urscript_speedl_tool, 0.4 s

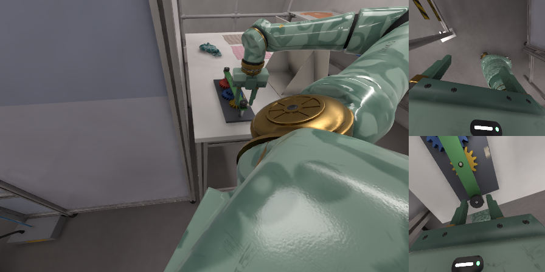R 152 339 483, 1 100 0, 100 -1 -5, 42. L -451 280 -280, 0 100 1, 47 0 88, 110. Base. Head -62 48. Camera 1279, 0 74 67, 100 0 0

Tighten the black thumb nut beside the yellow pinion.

speedl(in_tool([0.001, -0.001, 0.001, 0.00, 0.00, 0.00]), a=5) # right
rq_move(220) # right
speedl(in_tool([0.000, 0.000, 0.000, 0.00, 0.00, 0.00]), a=5) # left
rq_move(0) # left
set_base([0.000, 0.000, 0.000])
set_head([0.00, 0.00])
